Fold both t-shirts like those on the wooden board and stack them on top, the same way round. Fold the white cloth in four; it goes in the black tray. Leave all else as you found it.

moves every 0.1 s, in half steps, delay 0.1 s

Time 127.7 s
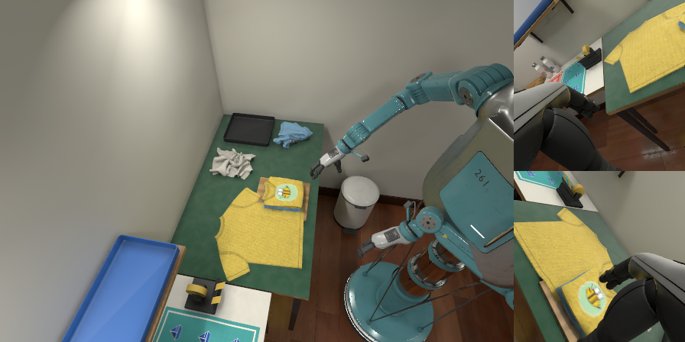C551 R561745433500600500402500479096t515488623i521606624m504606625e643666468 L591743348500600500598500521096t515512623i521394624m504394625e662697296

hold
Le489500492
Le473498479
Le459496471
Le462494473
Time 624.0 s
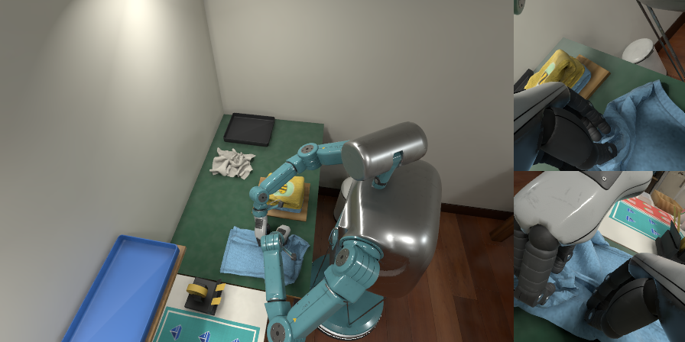C551 R496796382527596494466504406002t516539623i521554624m504558624e545735449 L513791377500600500465500406014t515468624i521439626m504439625e509748285

Rt500498501i500501500
R501506501
hold
Rt500499501
R503506503i500501501m500501501
hold
Rm500500501
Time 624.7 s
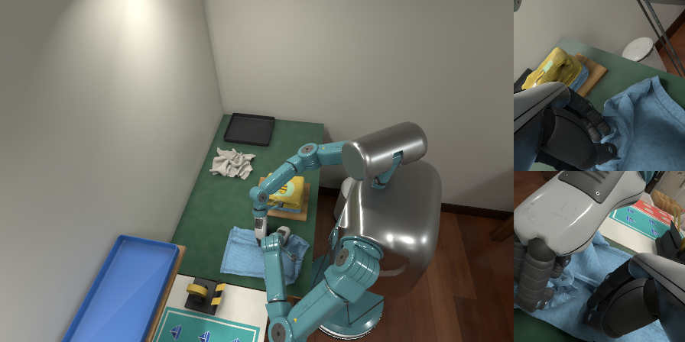C551 R496796382527596494466504406005t515536624i521556625m504557624e545735449 L513793377500600500465500406014t515468624i521439626m504439625e510749284

Ri500499500 Lt500499499i500502499
Lt500492498i500506498m500502499
Lt501486496i499509497m500504499
Rm500500501 Lt502481494i499512496m500506498
Lt502482492i499512495m500506497
Lt502482492i499512495m501505498
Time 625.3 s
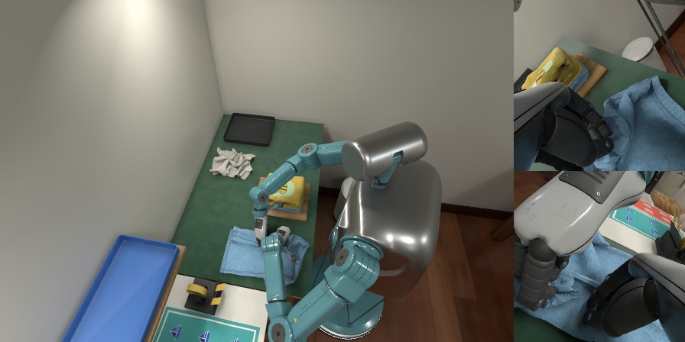C551 R496796382527596494466504406004t515536624i521555625m504557624e545735449 L513793377500600500465500406000t516459622i521445624m504442624e510749284

Li499513495
Lm500503500
Lt503482492i500514494
Li500515494m500503499
Lt503481492
hold
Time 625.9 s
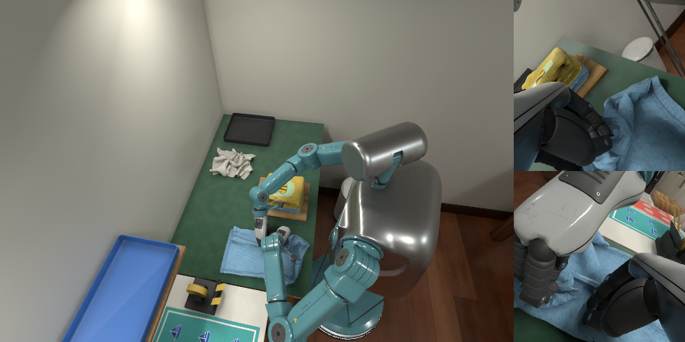C551 R496796382527596494466504406004t515536624i521555625m504557625e545735449 L513793377500600500465500406000t515458622i520445624m504447623e510749284

Lm500503499
Lt503480491i500516494
hold
Lm500503499
Lm500504499
Lt504482492
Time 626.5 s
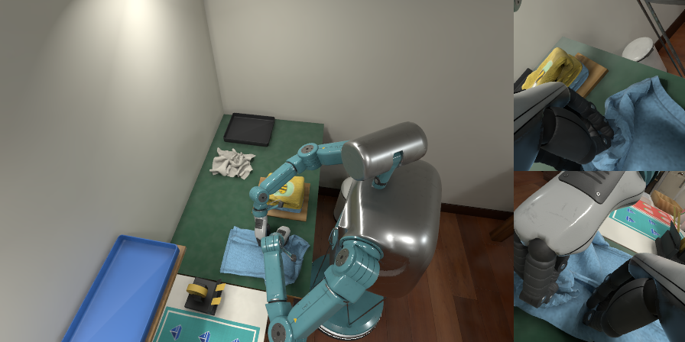C551 R496796382527596494466504406004t515536624i521555625m504557625e545735449 L513793377500600500465500406000t514455622i523449624m504447623e510749284

Li497511495m501506498
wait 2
Li498510495
Lt504490495i499508496
L500496500t503500500i499501499m500501499
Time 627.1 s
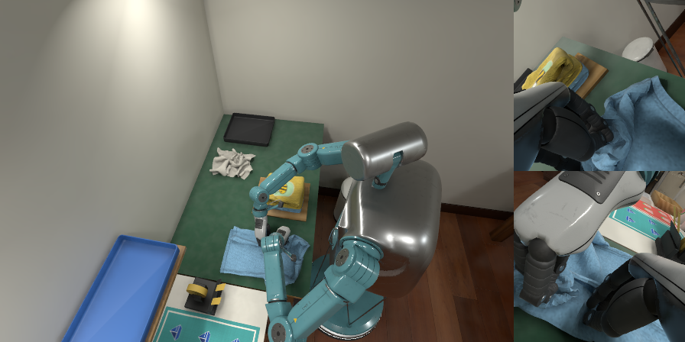C551 R496796382527596494466504406004t515536624i521555625m504556625e545735449 L513793377500600500465500406000t513449620i521452623m505447624e509749284

L500494500t502513504i501491502m500495501
L499494501t502519505i500486503m500491502
L499496501t502517504i500489502m500494501
Lt502516503i500490501m500493500
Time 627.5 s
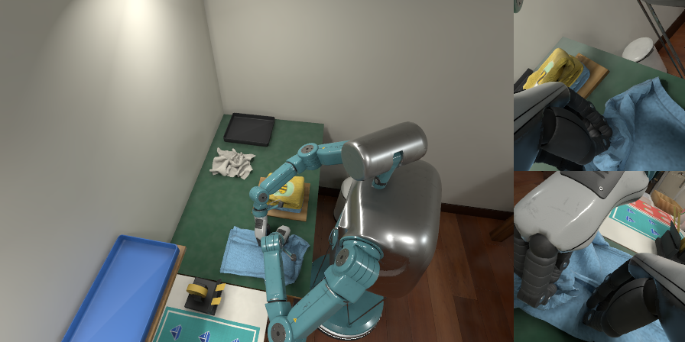C551 R496796382527596494466504406004t515536624i521555625m504556625e545735449 L513792377500600500465500406003t514460623i522443625m504441625e509749284

Li499495500
L500502500
L500504500
L500508500
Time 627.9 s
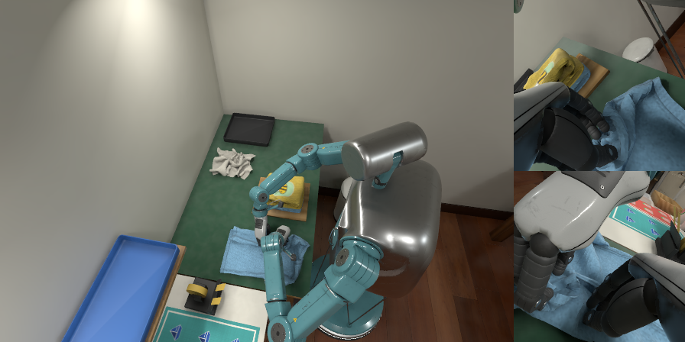C551 R496796382527596494466504406004t515536624i521555625m504556624e545735449 L513792377500600500465500406019t515470624i521436625m504436625e509748285

L500510500
L500512500
L500512500
hold
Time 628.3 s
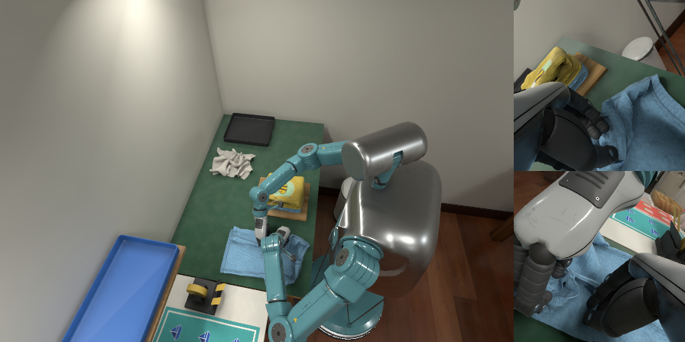C551 R496796382527596494466504406004t515536624i521555625m504556624e545735449 L513794377500600500465500406020t515471624i521436625m504436625e510749284

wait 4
L499502501m499500501
hold
L500502500
L500502500
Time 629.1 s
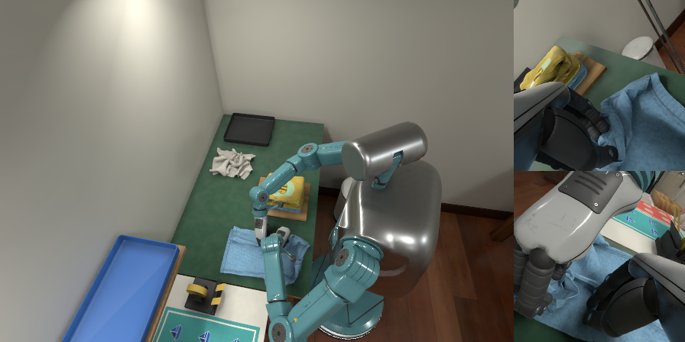C551 R496796382527596494466504406004t515536624i521555625m504556624e545735449 L513795377500600500465500406019t515471624i521436625m503436626e510749285

hold
Li501499501m501499500
L500502500
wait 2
L500502500t500498500i499503500m500501500
L500504500t501493498i499506498m500503499
Lt501488497i499509497m500504498
Lm500504499
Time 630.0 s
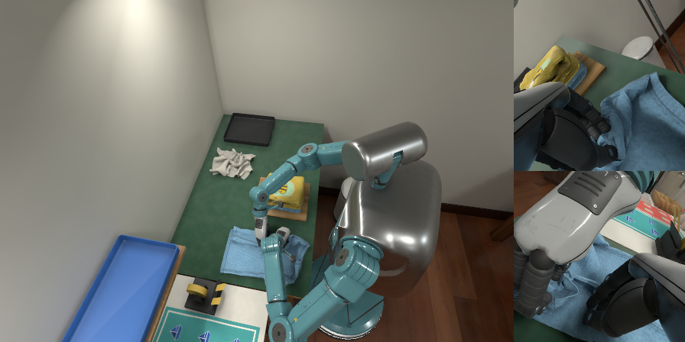C551 R496796382527596494466504406004t515536624i521555625m504556624e545735449 L513795377500600500465500406016t515469624i521438626m504437625e510749284

Lt501494499m500502500
Lt500499500i500501500
L500502500t500501500
Lt500502501i500500501
Lt500503501i500499501m500499501
L500502500t500503501
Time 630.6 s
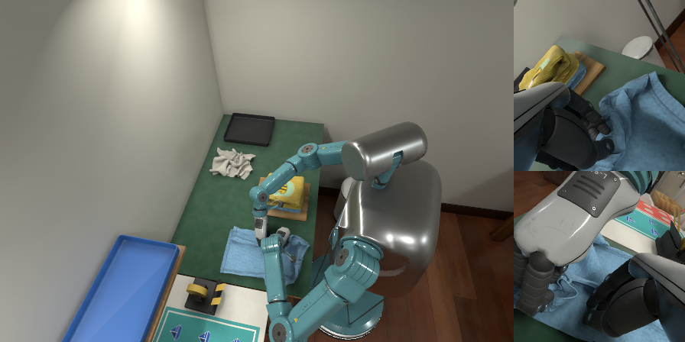C551 R496796382527596494466504406004t515536624i521555625m504556624e545735449 L513795377500600500465500406005t516463623i521443624m504441624e510749284

hold
L500504500t500502501
Li500499501
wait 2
Lm500501500
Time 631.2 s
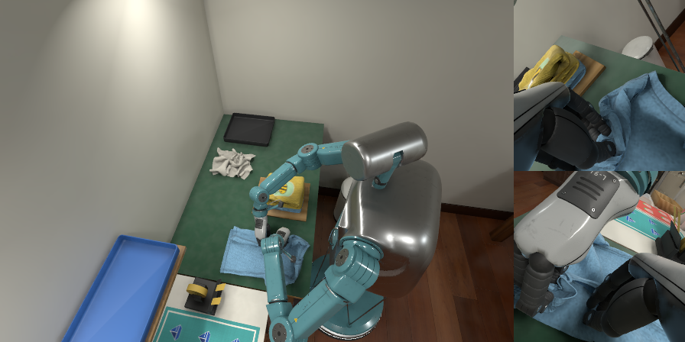C551 R496796382527596494466504406004t515536624i521555625m504556624e545735449 L513796377500600500465500406008t515465624i521444625m504441625e510750284

hold
Lt500501500i500498500m500500501
Lt500499500i501500500m500499500
Lt500495499i500503499m500501500
Lt501491498i500505499m500502499
L500504500t501491497i500506498m500503499
Lt501489496i500508497m500504498
Lt501489496i499508497
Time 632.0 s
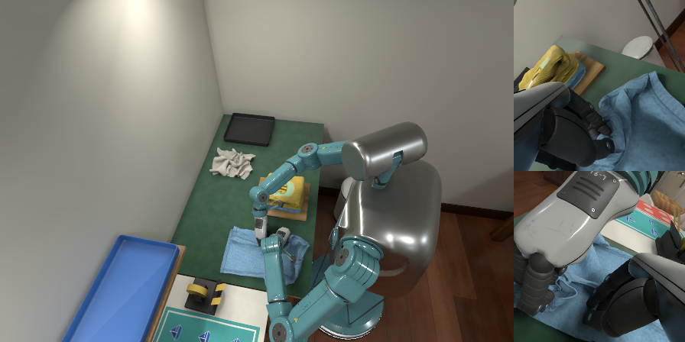C551 R496796382527596494466504406004t515536624i521555625m504556624e545735449 L513796377500600500465500406002t516461623i521445625m504442624e510750285

Lt501489496m500503499
hold
hold
Lt501488496i500508497
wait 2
Li499509497
L500504500
Lm500503500
hold
Lm500503499
Lt502487496i500509497
hold
L499502499
L499498499500498500500t501486495i499510496m500503499
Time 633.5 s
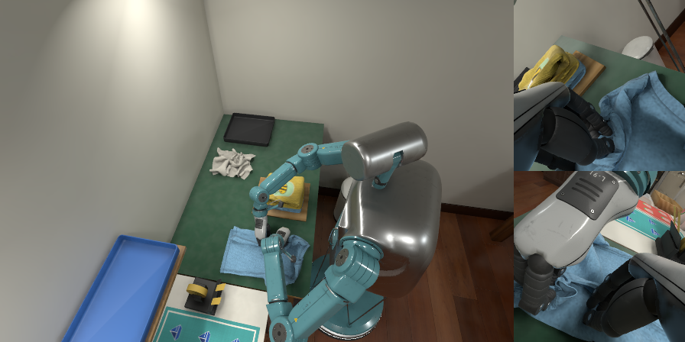C551 R496796382527596494466504406004t515536624i521555625m504556624e545735449 L513796377500600501465500406000t516461624i522446625m504445624e510750285

L499494499
L500492497
L500488497501498499500
L500488500
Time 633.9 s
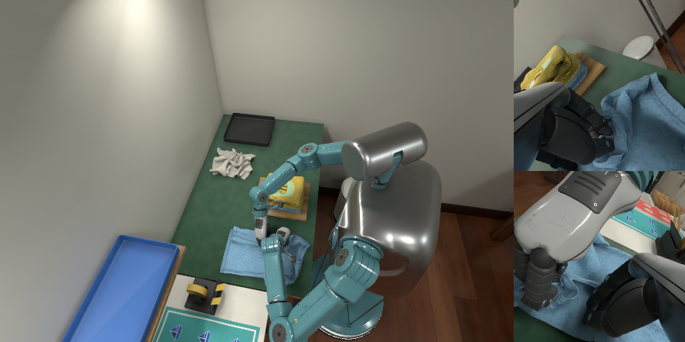C551 R496796382527596494466504406004t515536624i521555625m504556624e545735449 L513794376500600501466501406000t515461624i522446625m504446624e510749284

L500488500
L501488499
L500488497500498500500
L500490497
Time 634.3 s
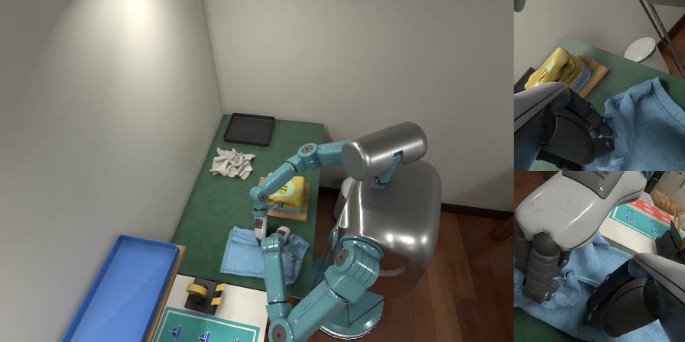C551 R496796382527596494466504406004t515536624i521555625m504556624e545735449 L513792376501600501466501406000t515461624i522446625m504446624e510748283

L499490496501498499500
L500488494
L500488494
L500490494501498501500
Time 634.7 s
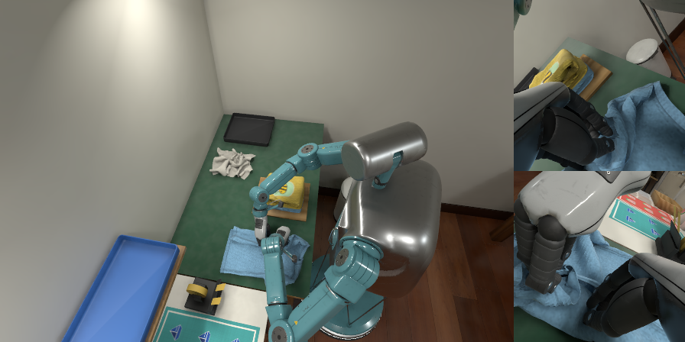C551 R496796382527596494466504406004t515536624i521555625m504556624e545735449 L513789375501600502468502405000t515461624i522446625m504446624e510747282

L500490494503498500500
L500492494501498499500
L500492494501496499500
L500492492503496500500
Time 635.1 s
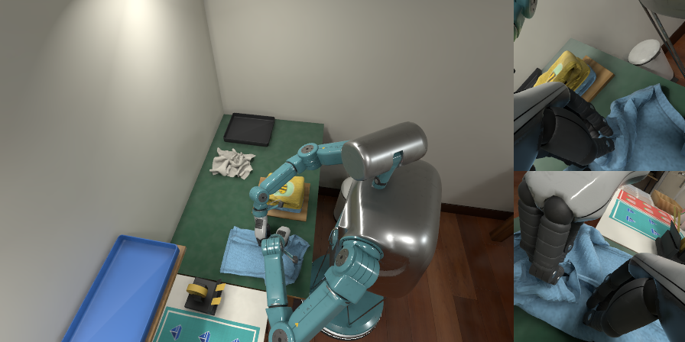C551 R496796382527596494466504406004t515536624i521555625m504556624e545735449 L513787374501600503469503405000t515461624i522446625m504446624e510746280

L500492492503496500500
L499492490501496499500
L499492490501496499500
L499494490503496500500
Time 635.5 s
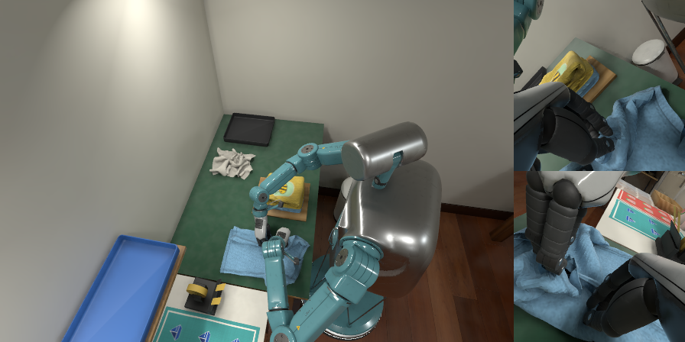C551 R496796382527596494466504406004t515536624i521555625m504556624e545735449 L513786372501600505472505404000t515461624i522446625m504446624e511744277

L500494489503496500500
L500496489
L500496489503498497500
L499496490503496497500
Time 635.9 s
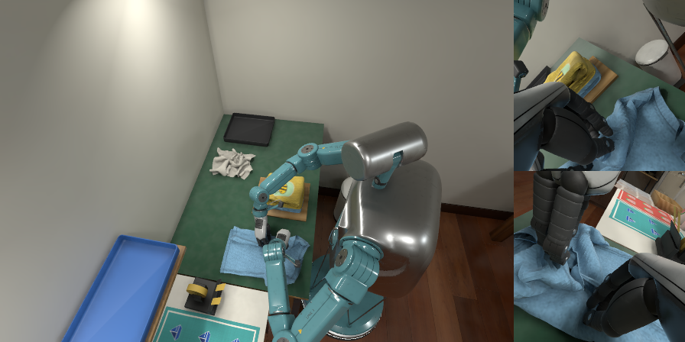C551 R496796382527596494466504406004t515536624i521555625m504556624e545735449 L513784370502600507474507404000t515461624i522446625m504446624e512742274

L499496490503496500500
L500496489
L499496487501498499500
L500496489501496499500
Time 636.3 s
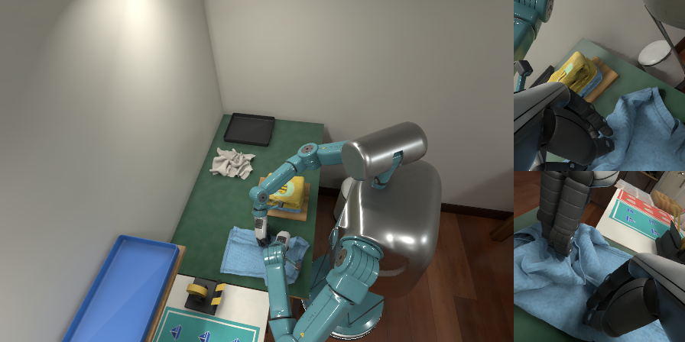C551 R496796382527596494466504406004t515536624i521555625m504556624e545735449 L513784368502600508476508403000t515461624i522446625m504446624e513740271

L500498489503496500500
L499500490
L499500493
hold
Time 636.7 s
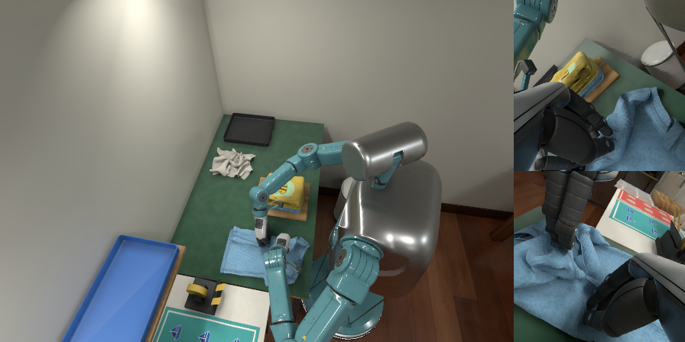C551 R496796382527596494466504406004t515536624i521555625m504556624e545735449 L512783366502599510479510403000t515461624i522446625m504446624e514737268

hold
Rm500501501
L500500500500498500500
L500498497
L500498494500498500500
L501498490500496500500
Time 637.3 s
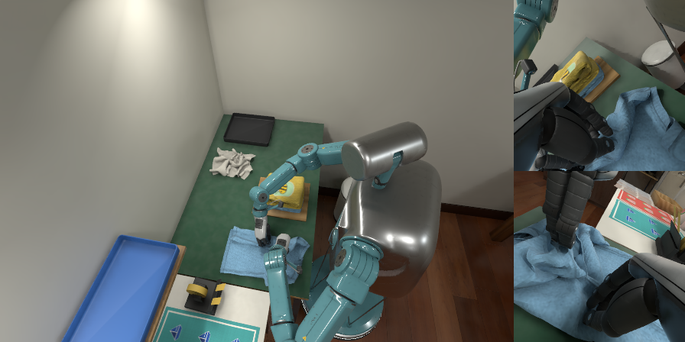C551 R496796382527596494466504406004t515536624i521555625m504556624e545735449 L512783365502599510479510403000t515461624i522446625m504446624e514737267

L503498489
L503498489500496500500
L501498490
L501498490501496499500
